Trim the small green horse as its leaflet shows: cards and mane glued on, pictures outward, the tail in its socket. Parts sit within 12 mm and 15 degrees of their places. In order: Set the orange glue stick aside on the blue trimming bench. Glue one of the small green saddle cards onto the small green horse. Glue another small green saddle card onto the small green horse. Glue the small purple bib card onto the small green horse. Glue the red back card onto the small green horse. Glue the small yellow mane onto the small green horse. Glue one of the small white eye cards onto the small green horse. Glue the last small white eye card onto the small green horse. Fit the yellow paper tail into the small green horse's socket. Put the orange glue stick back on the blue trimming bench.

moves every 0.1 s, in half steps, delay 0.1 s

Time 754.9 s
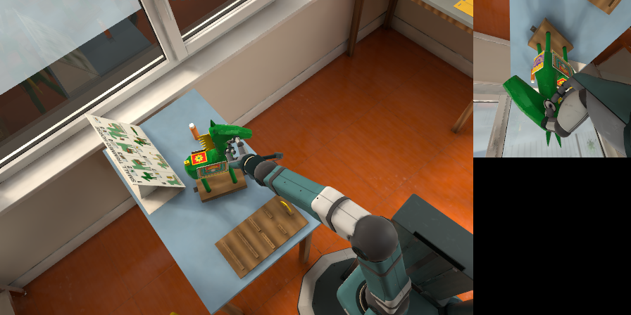C562 R453761404463496593447583482008t517531607i518563608m507544567e542704301

hold
hold
hold
hold
R499500504498502500500
R497500507498502502500
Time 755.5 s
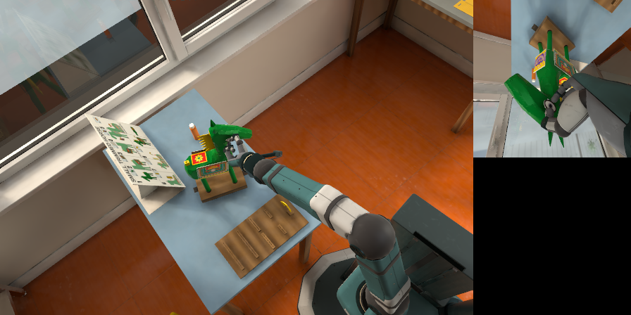C562 R453761405463495593447583483008t517531607i518563608m507544567e542704302

R497500507498502502500
R499500506
R499500504
R499500504
R498500502
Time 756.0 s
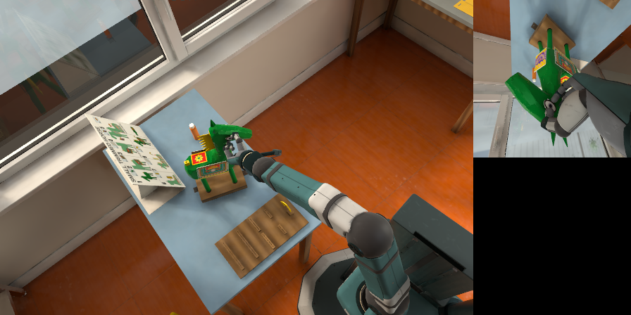C562 R452761407464496593445582482008t517531607i518563608m507544567e541705303

R498500502
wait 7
R500500502
hold
R500500502
R500500502
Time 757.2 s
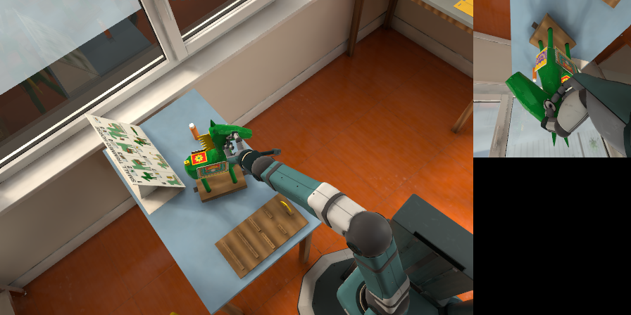C562 R452761408464496593445582483008t517531607i518563608m507544567e541705304

hold
R500500502
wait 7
R500500500498500500500
hold
R500500500500500500500
hold
Rt500502499i500498500m500500501
hold
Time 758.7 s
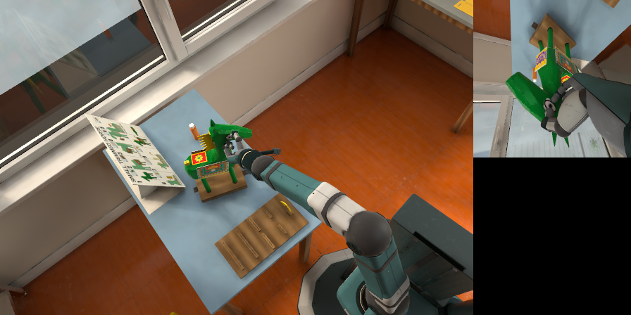C562 R452761408465497593445582482008t517531607i518563608m507544567e540705304

hold
Ri500499499m500500501
hold
hold
Rm500500501
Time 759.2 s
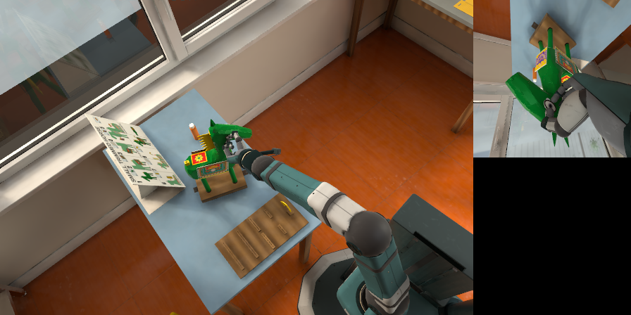C562 R452761408465497593445582482008t517531606i518563608m507544569e540705304

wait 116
Rt500501500
Rt500501500i500499500
Rt500498500i500502500
Rt500495501i500505500
Ri499505500
Rt499497500
hold
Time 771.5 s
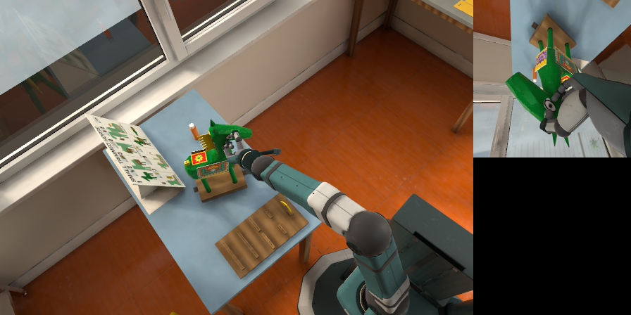C562 R452761408465497593445582482013t517527607i518567608m507544570e540705304

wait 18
R500502498
hold
hold
hold
R502498498
hold
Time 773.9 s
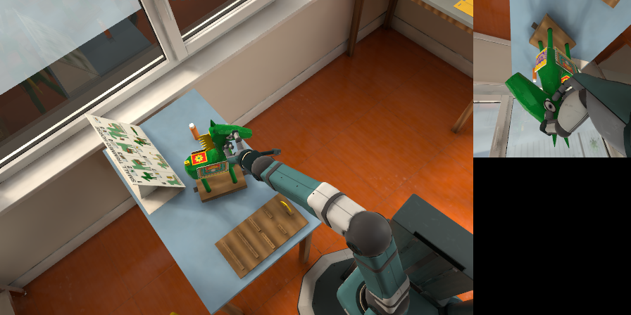C562 R452762408465497593445582482015t516526607i517568608m507544570e540705304

Rt501499500m500500501
R500500498m500500503
R501500496m500500504
R503500493
R502500491
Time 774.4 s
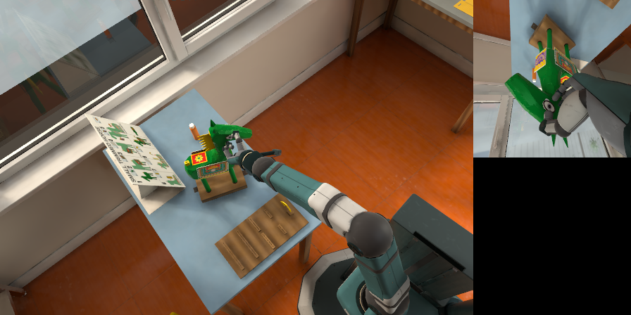C562 R453761407464497593445582482015t517526607i517568608m507544573e541705303

R503500487502498500500
R505500485
R505500483
R506500480500498500500
R508500478
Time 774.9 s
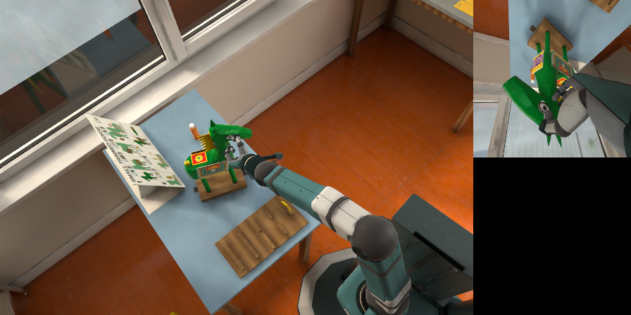C562 R454762403463496593446582482015t517526607i517568608m507544574e543703301

R508500478500498500500
R506500478502498502500
R505500483
R503500487500498500500
R502500491
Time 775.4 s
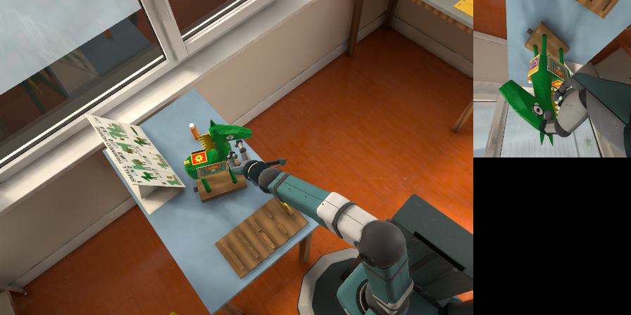C562 R455761398461495592445582482015t517526607i517568608m507544574e546702297

R501500496
hold
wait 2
R500496500
R500490500e500490500
R500484500e500482500
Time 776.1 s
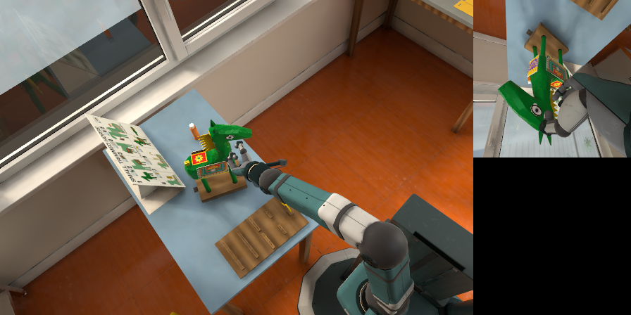C562 R455761397461495592446582481015t517526607i517568608m507544574e546702296

R500478500e498474500
R500472500e500470500
R500464500e500464500
R500458500e500460500
R500452500e502458498
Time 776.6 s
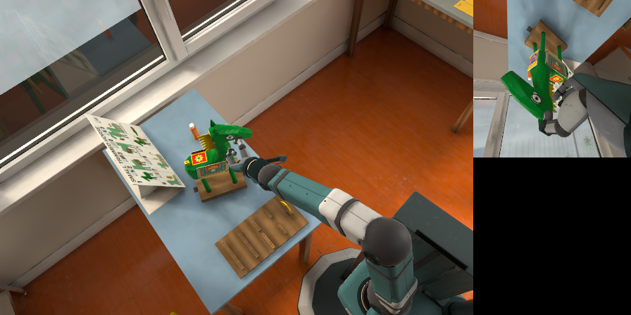C562 R455753397461495592446582482015t517526607i517568608m507544574e546694296

R500450500e504458497
R500454500e502458498
R500456500e500458500
R500460500e500458500
R500460500e500458500
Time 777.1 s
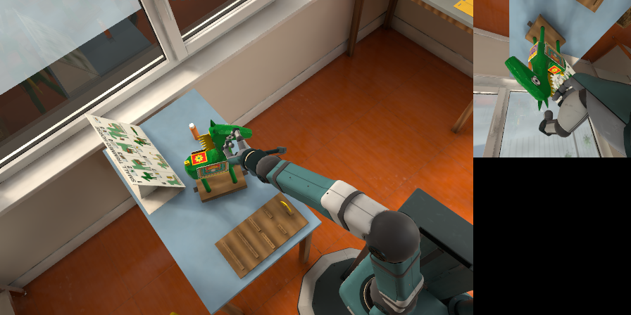C562 R455740397461495592446582481015t517526607i517568608m507544574e547683296

R500460500e500458500
R500458500e500458500
R500458500e500458500
R500456500e500458500
R500458500e500458500
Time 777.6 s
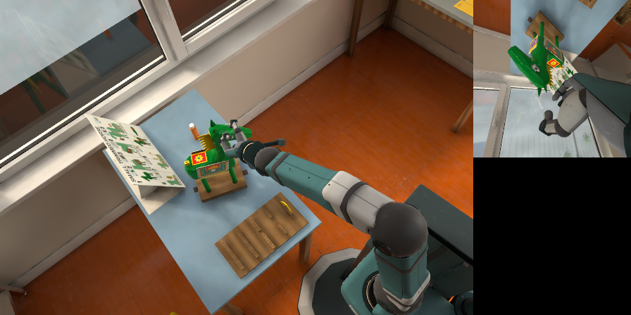C562 R455728397461495592446582481015t517526607i517568608m507544574e547671296

R500458500e500458500
R500460500e500458500
R500456500e500458500
R502458500e500458500
R502460500e500458500
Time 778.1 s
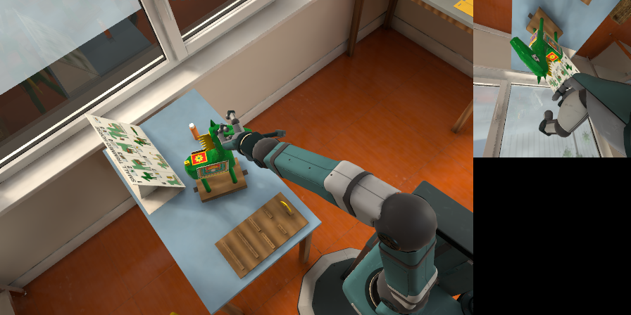C562 R455717397461495592446582481015t517526607i517568608m507544574e547660296

R500458500e500458500
R500458500e500458500
R500456500e500458500
R500458500e500458500
R500458500e500458500
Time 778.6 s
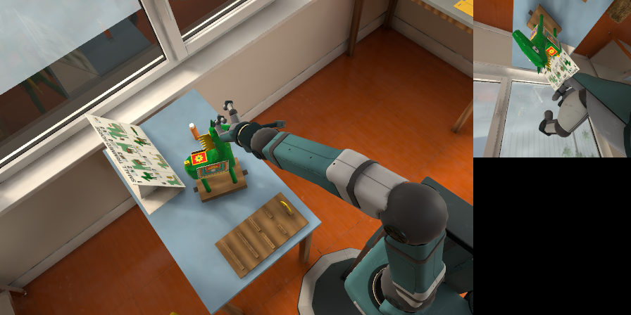C562 R456705397461495592446582482015t517526607i517568608m507544574e547648296

R500460500e498460500
R500458500e500460500
R500460500e500460500
R500460500e500460500
R500460500e500460500
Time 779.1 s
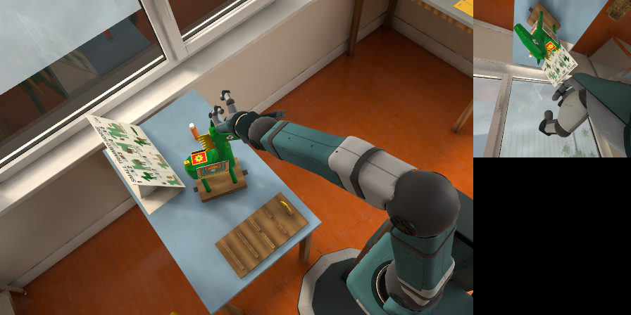C562 R456694397461495592446582481015t517526607i517568608m507544574e547637296

R500460500e500460500
R500460500e500460500
R500460500e500460500
R500462500e500460500
R500460500e500460500
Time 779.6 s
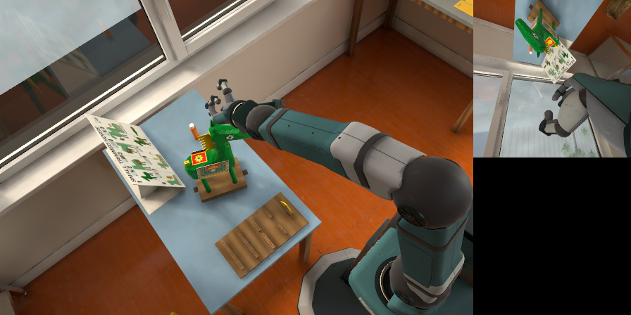C562 R455683397461495592446582481015t517526607i517568608m507544574e547626296

R500458500e500460500
R500460500e500460500
R500462500e500460500
R500464500e498460500
R500468500e498460502
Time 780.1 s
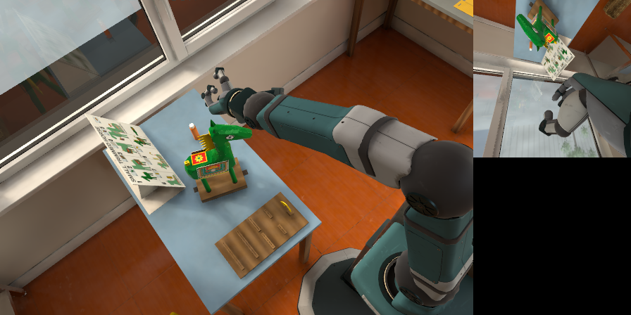C562 R455672397461495592446582481015t517526607i517568608m507544574e547615296

R500474500e496464503
R500480500e498474502
R500488500e500486500
R500494500
hold
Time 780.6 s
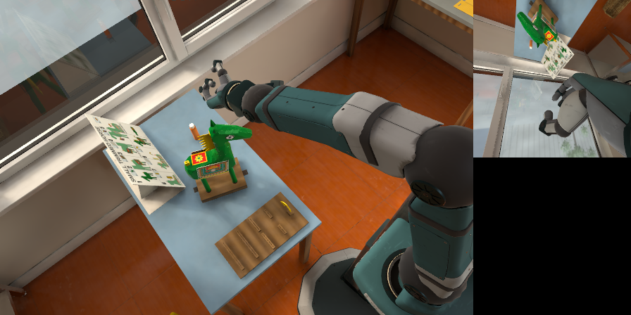C562 R455667397461495592446582481015t517526607i517568608m507544574e546607297

hold
hold
B498500501
B490500506
R502498502 B478500513
B467499520
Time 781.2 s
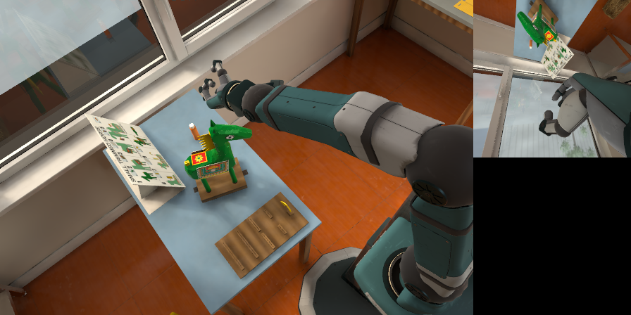C562 R455667397460495592446582481015t517526607i517568608m507544574e547607298

B457499526
R500500502 B448499530
B441498534
R500500502 B438498537
B436498537
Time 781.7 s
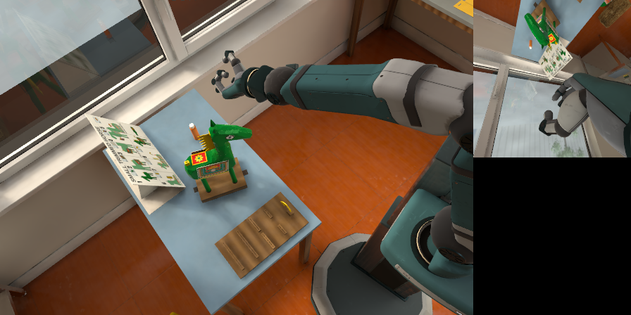C562 R463667403450495586448582475015t517526607i517568608m507544574e564607313

B436498537
B438498537
B444498533
B451498528
B461499522
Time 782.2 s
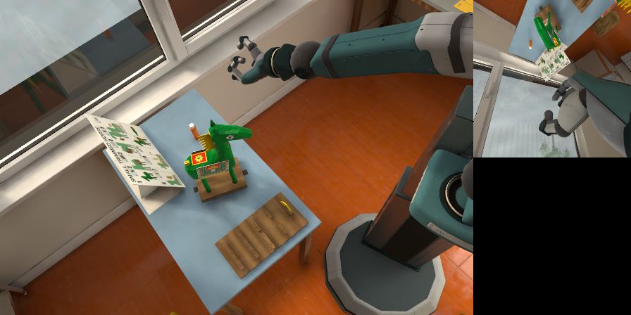C562 R471667411440495579452582468015t517526607i517568608m507544574e583607336

R497500496 B471499515
B483500510
R500500498 B494500503
B500500495
B501500488
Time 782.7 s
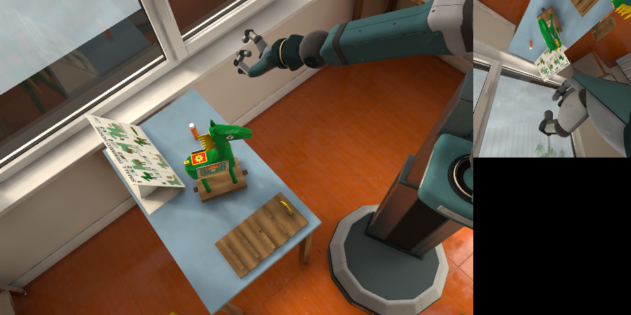C562 R474667416436495576453582466015t517526607i517568608m507544574e590607347

B500500480
B500500473
R500500502500500500500 B500500466
B500500459
R500498500 B500500452
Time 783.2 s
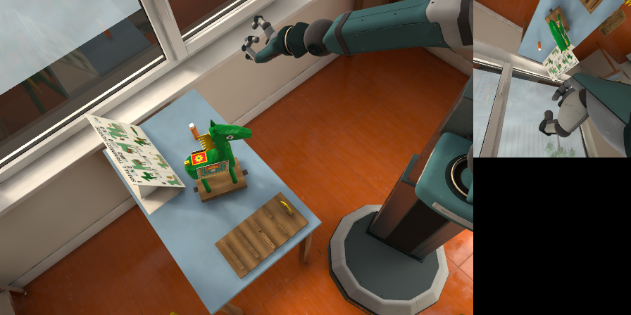C562 R481667430443495582450582471015t517526607i517568608m507544574e590607349

B500500446
B500500441
R500500500 B500500435
B500500431
B500500427
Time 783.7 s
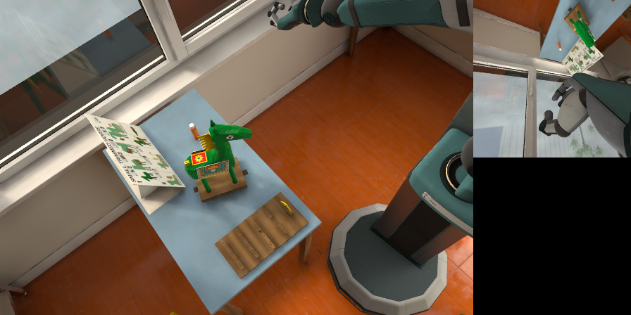C562 R503666458463495593445582483015t517526607i517568608m507544574e591607355

R502500502 B500500424
B500500421
B500500419
B500500418
B500500417
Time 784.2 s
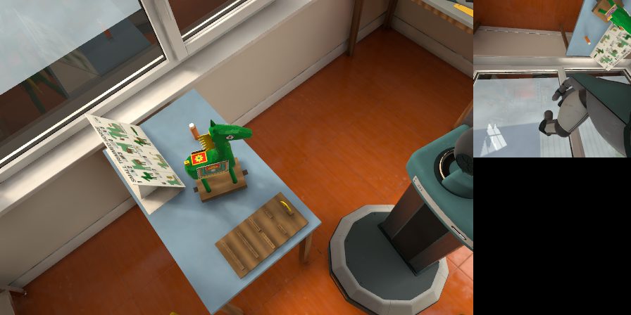C562 R540666487492495600443582500015t517526607i517568608m507544574e594607363

B500500417
B500500418
B500500420
B500500422
B500500425
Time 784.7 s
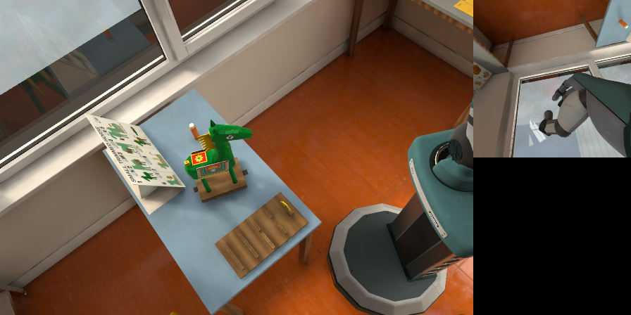C562 R587666505523495597445582518015t517526607i517568608m507544574e599607370

B500500428
B500500433
R500500500 B500500438
B500500443
B500500448
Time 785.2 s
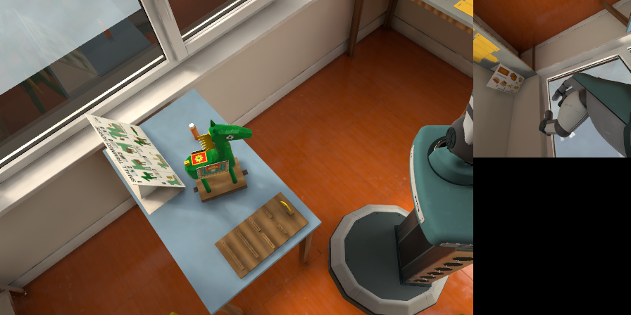C562 R628666508548495588452582531015t517526607i517568608m507544574e605607374

R500500500 B500500455
B500500462
B500500469
B500500476
R498500500 B500500483
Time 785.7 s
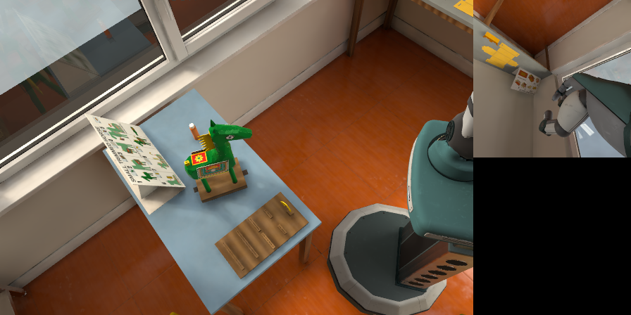C562 R651667505560495580457582538015t517526607i517568608m507544574e610607376

B500500491
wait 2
B500500500
Rt500498503i499503505
Rt501490513i498514514
Rt502476517i498527516
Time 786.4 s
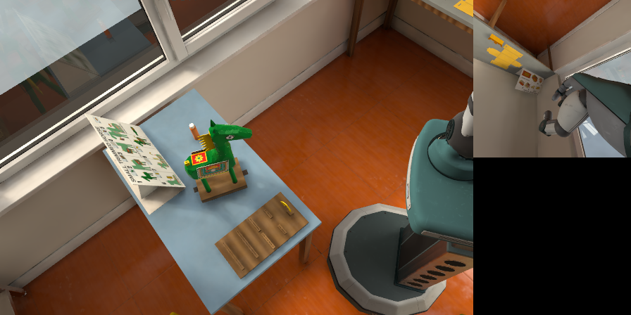C562 R655667504562495578458582539018t517524608i516570611m507544574e610607376

Rt499471514i500531510
Rt498474505i501519503
Ri501510498
Rt498492498
hold
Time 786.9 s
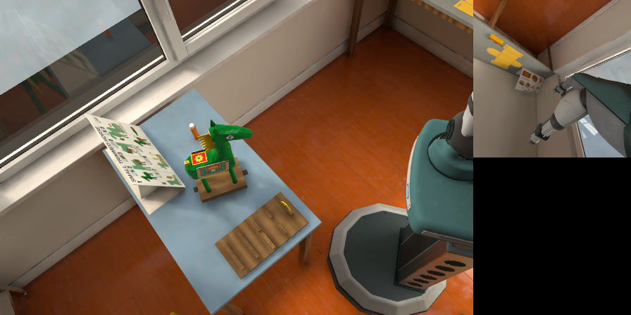C562 R655667504562495578458582539067t516491624i516603625m507544574e610607376

hold
R469524510499496504500t500504501i500496500
R437550521498492509500t500511501i500489500
R414566528498490513500t500512501
R399574527498488513500t500513500i500494499
